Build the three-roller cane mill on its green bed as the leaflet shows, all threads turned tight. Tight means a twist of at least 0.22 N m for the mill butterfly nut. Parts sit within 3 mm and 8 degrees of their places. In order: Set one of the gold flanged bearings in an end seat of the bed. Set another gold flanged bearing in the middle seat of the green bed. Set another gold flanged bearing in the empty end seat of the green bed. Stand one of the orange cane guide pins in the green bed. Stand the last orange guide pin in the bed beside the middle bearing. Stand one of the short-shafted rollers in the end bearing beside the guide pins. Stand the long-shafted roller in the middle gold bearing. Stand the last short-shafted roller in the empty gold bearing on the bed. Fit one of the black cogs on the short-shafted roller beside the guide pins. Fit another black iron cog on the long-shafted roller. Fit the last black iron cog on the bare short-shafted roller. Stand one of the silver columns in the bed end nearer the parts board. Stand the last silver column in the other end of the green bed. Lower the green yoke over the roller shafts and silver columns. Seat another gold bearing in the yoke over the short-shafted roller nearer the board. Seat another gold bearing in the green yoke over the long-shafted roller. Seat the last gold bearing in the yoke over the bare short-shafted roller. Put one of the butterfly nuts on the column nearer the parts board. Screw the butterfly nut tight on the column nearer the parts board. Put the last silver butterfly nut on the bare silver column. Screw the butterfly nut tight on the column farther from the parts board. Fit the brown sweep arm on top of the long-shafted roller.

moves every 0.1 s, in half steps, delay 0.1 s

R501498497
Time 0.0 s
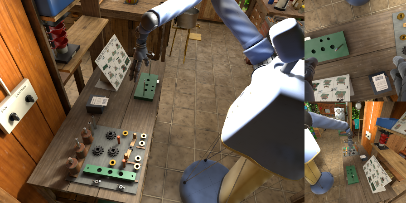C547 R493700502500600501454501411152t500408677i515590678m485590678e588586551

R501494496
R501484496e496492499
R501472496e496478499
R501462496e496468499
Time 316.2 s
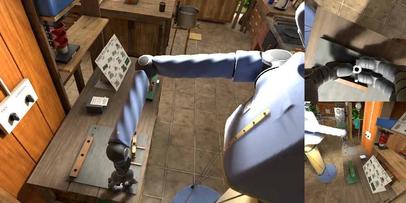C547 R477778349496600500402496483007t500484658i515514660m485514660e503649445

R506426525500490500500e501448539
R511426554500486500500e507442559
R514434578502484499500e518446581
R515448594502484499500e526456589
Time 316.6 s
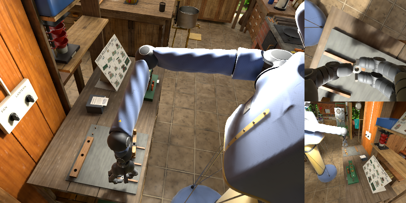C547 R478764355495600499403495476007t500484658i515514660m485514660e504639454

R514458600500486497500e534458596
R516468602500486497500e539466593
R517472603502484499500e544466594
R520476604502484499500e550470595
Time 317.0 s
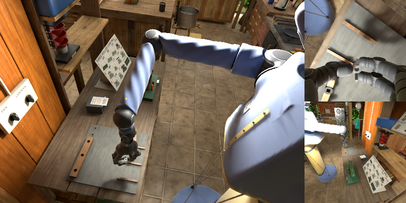C547 R481755377496600499406496465007t500484658i515514660m485514660e511629474

R517476603502484499500e554476590
R517476603502486499500e558472589
R517476603500486500500e562470584
R517478603500484497500
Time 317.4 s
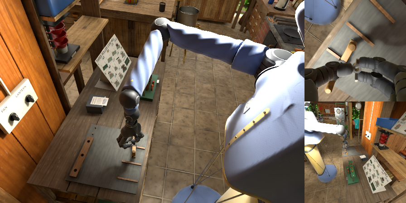C547 R484750401496600499411496454007t500484658i515514660m485514660e523622494

R517474603502484499500
R518478602502486499500e572476577
R517476603502486499500e575472574
R516474602502484499500e576474569
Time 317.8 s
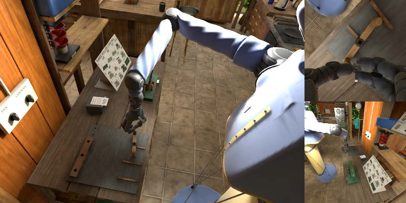C547 R488745424497600498417497444007t500484658i515514660m485514660e538617512

R517474603502484499500e578478565
R517474603500486500500t500503499i500496498m500496497e583482561
R517476603500486500500e581480555
R517476603502484499500e581484553
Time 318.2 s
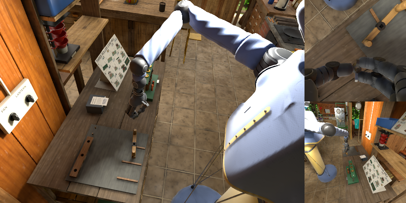C547 R492740447497600498424497435007t500484658i515514660m485514660e555611526

R514472603503484500500e580482547
R518478602502486499500e580488544
R517474603502486499500e577484539
R517476603502484499500e573486534
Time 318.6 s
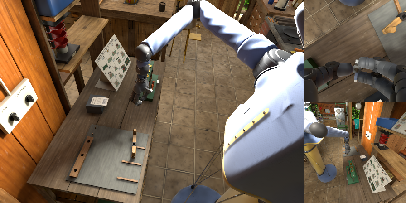C547 R495735470498600498432497426007t500484659i515514659m485514659e573607537

R517476603502484499500e570490529
R517474603503486500500e571494528
R517474603501486502500e568490523
R517474603500484500500
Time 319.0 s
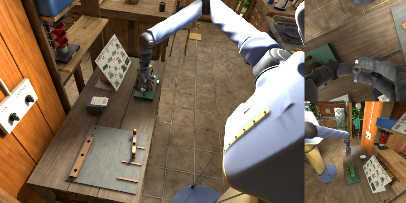C547 R499730494498600498441497419007t500484659i515514659m485514659e589605544

R517476603502484499500
R516476602503484500500
R517476603503486500500e544492510
R517474603503486500500
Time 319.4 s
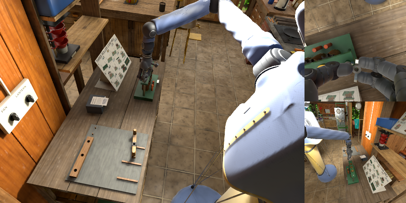C547 R502726517498600497452496412007t500484659i515514659m485514659e602603547

R517472603502484499500
R517474603502484499500
R517474603503486500500t500504498i500497499m500497500e522494504
R517476603503486500500e516490501
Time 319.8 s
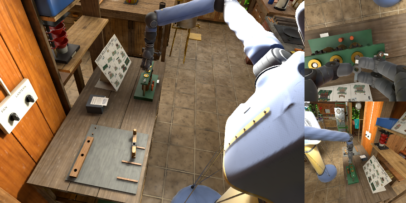C547 R506721540499600496462496407007t500484659i515514659m485514659e611602549

R517478603503484500500
R517484603503484500500
R518492602502486499500
R517512596502486499500e479508498
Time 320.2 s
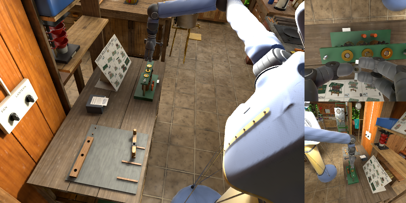C547 R510717564499600496474496404007t500484659i515514660m485514660e614601550

R514532586503486500500e473510497
R509546555503488500500
R506550523503492500500
R502542503
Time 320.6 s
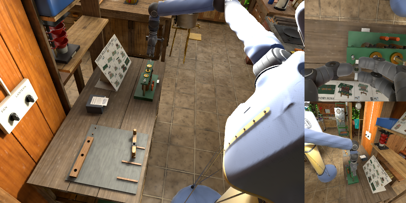C547 R512725583500600495484496401007t500484659i515514660m485514660e610604549

R502528499
R502512496
hold
hold
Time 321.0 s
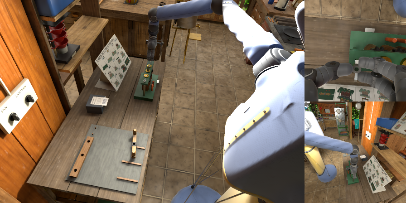C547 R513731583500600496485496401007t500484659i515514660m485514660e610605549

hold
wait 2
R501494494
hold
hold
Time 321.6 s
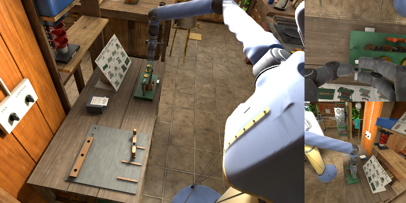C547 R512731583500600497485497401007t500484659i515514660m485514660e610605549

hold
R502496496506500501500
R505498497513500501500e510514503
R507502495516500501500
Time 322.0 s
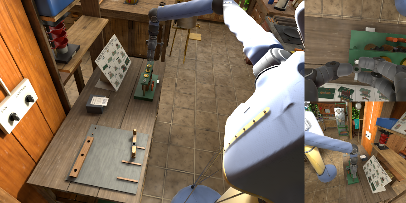C547 R512731583499600500485499401007t500484659i515514660m485514660e610605549

R507506495
R502506496t500504497i500498499m500496497
R500508497
R500508497
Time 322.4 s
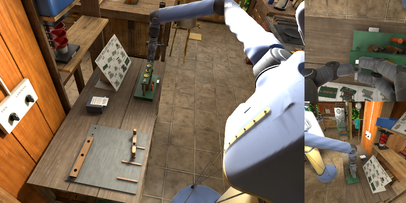C547 R513732583499600505485505401007t500484658i515514660m485513660e613607550

R503508498
R503506498
R503506498
R503504498
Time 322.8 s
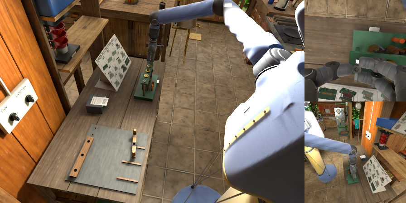C547 R513735583499600505485505401007t500484658i515514660m485513659e612608550

hold
hold
hold
Rt500502499i500498500m500498500
Rt500500501i500499500m500499500
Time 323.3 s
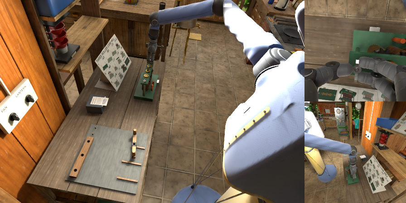C547 R513736583499600505485505401007t500484658i515514660m485514659e612608550

Rt500498500i500502500m500501500
Rt500497500i500503500m500503500
Rm500502499
R502498496
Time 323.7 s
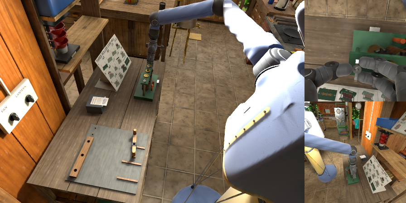C547 R513736583499600505485505401011t500482658i515516660m485516660e612608550

hold
hold
R502488496t500492500i500508500m500509500
R502474496t500484501i500516500m500517500
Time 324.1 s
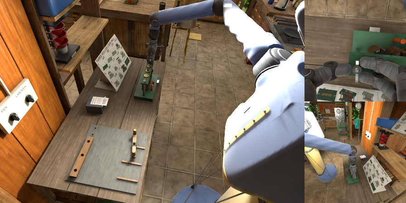C547 R513736583499600505485505401014t500481658i515517660m485517659e612609550

R502466496t500482506i500523511m500526512
R502464496t500482514i500521516m500521517
R500464497t500488514
R500464497t500493509i500505506
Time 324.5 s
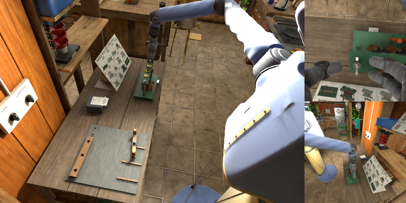C547 R513730583499600505485505401058t500461666i515541671m485542671e614607550

R498472497500508500500
R492484496499522498500
R489494495497532500500
R488496494497534500500t500499500
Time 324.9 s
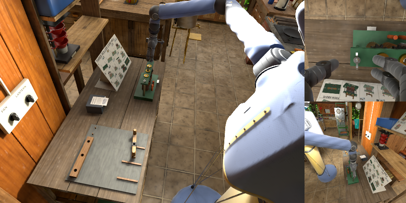C547 R512725583499600504474504403069t500454675i515546677m485546676e612606550

R489496495497534500500
R488496494498534501500
R489496495498534501500
R489496495498534501500
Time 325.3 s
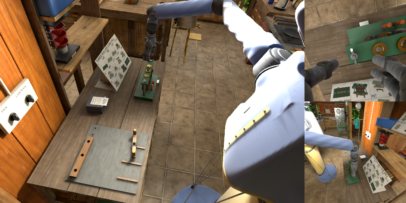C547 R509725582500600503450502413070t500454675i515546677m485546676e609607549

R488496494497534500500e474502494
R488496494497534500500
R488494494498534501500
R489496495498534501500
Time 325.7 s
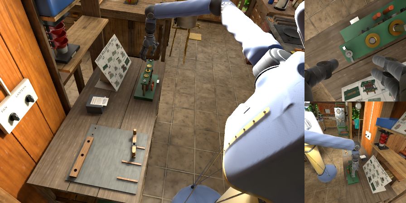C547 R507725582500600501432501427070t500453675i515546677m485546676e607607549

R492502496499526498500
R497510495500512500500
R499518496
R503522498
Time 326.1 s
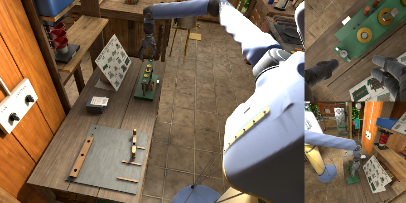C547 R504727581500600500419500441070t500453675i515546677m485546676e604609548

R503514498
hold
R511498492
R527496483
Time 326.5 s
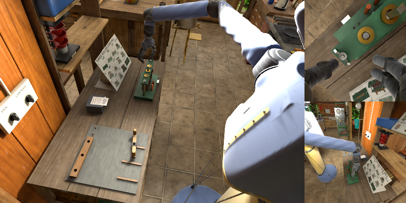C547 R505730581500600500419500441070t500453675i515546677m485546676e604611549

R533496474
R524494461
R506496457e500498500
R488496455
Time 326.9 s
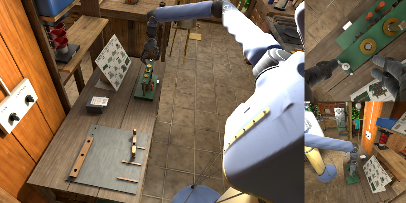C547 R510730575500600501419500441071t500452675i515546677m485546676e611611550

R472496461
R462498473t500502500
R459498490
R461496508t500503500
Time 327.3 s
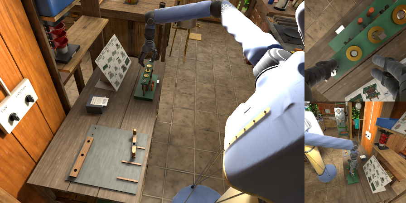C547 R505731569500600501419500441072t500451675i515546677m485546676e607610549

R470496524
R485496535
R498496531
hold
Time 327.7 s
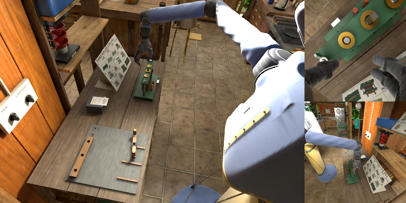C547 R498731574500600500419500441068t500455675i515546677m485546676e599611547

hold
R503496498t500497500
hold
R505496507t500496501
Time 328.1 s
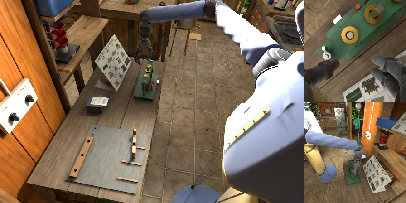C547 R498731576500600500419500441067t500456675i515546677m485546676e599611547

R512496524t500496501
R524496530t500495501
R537498521e515500504
R545496505
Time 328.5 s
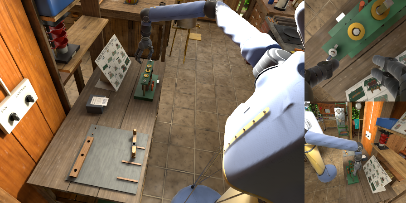C547 R500730580500600500419500441069t500454675i515546677m485546676e600611548

R544494486t500497500
R537496469
R522496458
R505496455
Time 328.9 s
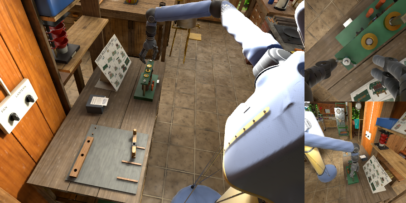C547 R509731579500600501419500441074t500449676i515546677m485546676e609611550

R486496453t500503499
R472498461t500505499
R463498475t500504499
R460498492t500502500e448498488
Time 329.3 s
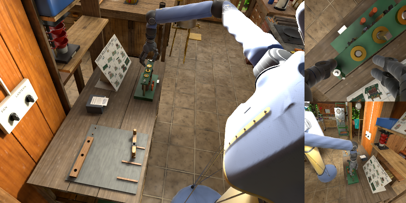C547 R507731570500600501419500441072t500451675i515546677m485546676e609611550

R461496508
R469494522
R482496533
R496496540
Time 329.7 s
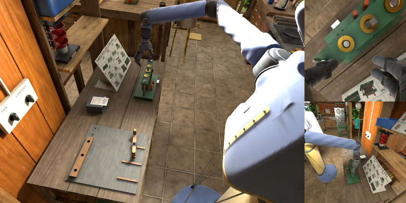C547 R498731573500600500419500441070t500454675i515546677m485546676e598610547

R513496540
R528498532
R541496520t500497501
R546496502
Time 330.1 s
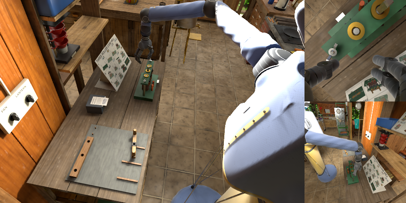C547 R501731581500600500419500441068t500455675i515546677m485546676e602611548

R544496486t500497501
R535496470t500498500e529500506
R523496459e514498502
R506496454
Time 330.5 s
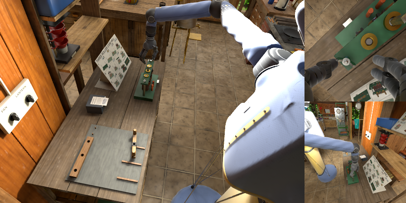C547 R509731578500600501419500441072t500451676i515546677m485546676e610610550

R489496454
R473496462t500503500
R463498475
R459496490t500504499
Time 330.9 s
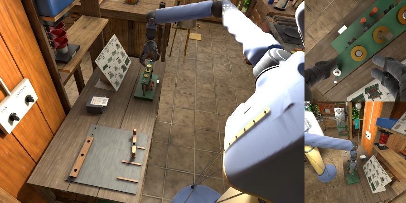C547 R507731571500600501419500441074t500450676i515546677m485546676e609610550

R460496506t500505499
R469496522
R480496534t500503500
R496496540
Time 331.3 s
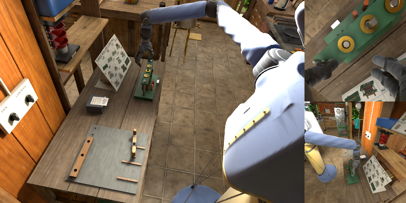C547 R498731572500600500419500441069t500454675i515546677m485546676e600611547

R514496541e488502496
R529496534t500498500
R538496519t500496500
R546498502
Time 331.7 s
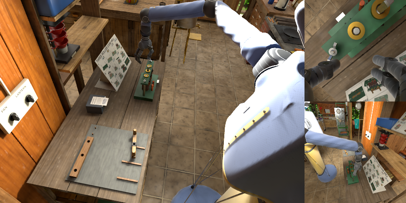C547 R500731581500600500419500441066t500457675i515546677m485546676e599610547

R544496486t500495501
R535496470t500496501
R524496458t500497501
R509496454
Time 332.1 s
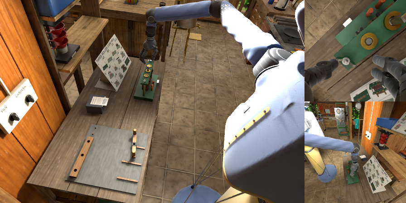C547 R508731579500600500420500441071t500452675i515546677m485546676e609611550

R489496454
R473498462t500502500e463498492
R463498475t500503499
R459496490t500504499
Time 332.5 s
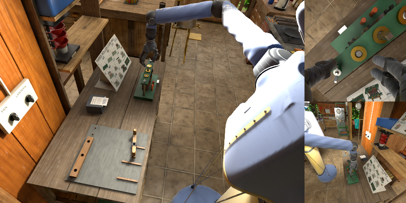C547 R507731571500600501419500441074t500449676i515546677m485546676e609611550

R460496506t500505499
R467496523
R480496534t500504500
R496496540
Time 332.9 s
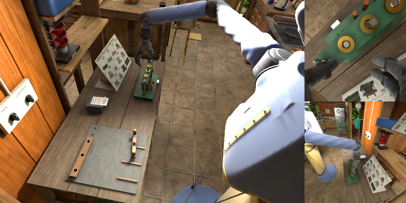C547 R498731573500600500419500441069t500455675i515546677m485546676e598611547

R513496540t500499500
R528496532
R541496520t500496500
R544496503
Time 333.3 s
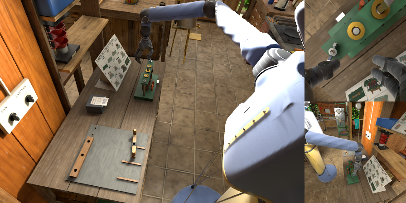C547 R500731580500600500419500441066t500457675i515546677m485546676e599611547

R544496486t500495501e529500506
R534496471t500496501
R520496459t500497501
R508496463
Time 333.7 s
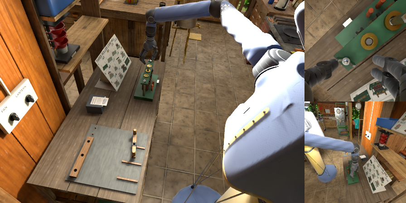C547 R508731579500600501419500441071t500452675i515546677m485546676e609611550

hold
hold
Rt500502499
Rt500503499
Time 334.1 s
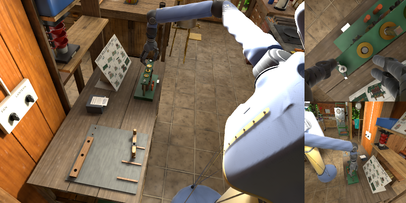C547 R509731575500600501419500441073t500450676i515546677m485546676e610611550

R500496493
R499496488t500503500
R498498487t500504500
R497498485
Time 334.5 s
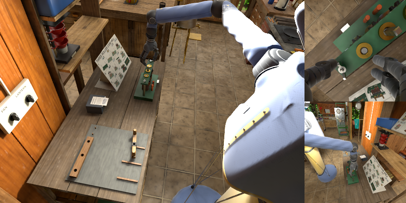C547 R509731574500600500419500441072t500451675i515546677m485546676e610611550

R497496485
R496496488t500503500
R495496489
R495496489
